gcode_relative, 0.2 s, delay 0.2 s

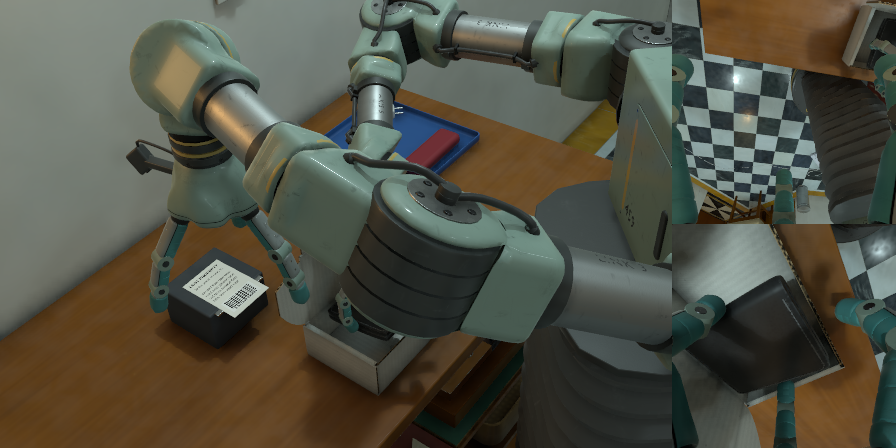R 389 -142 92, -4 3 -100, 17 99 3, 98, tips 0 -59 146, 46 27 147, -50 31 147. L 551 61 380, 0 0 -100, 0 -100 0, 142, tips 0 82 147, 71 -41 147, -71 -41 147. Base. Camera 394 689 963, 5 -76 -65, -100 0 -9

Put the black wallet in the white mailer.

T1 G91 G1 X0.2 Y-0.2 Z-17.1 A0.0 B0.0 C0.0 S84.7
T1 M100 (middle) -1.1 0.0 -0.1
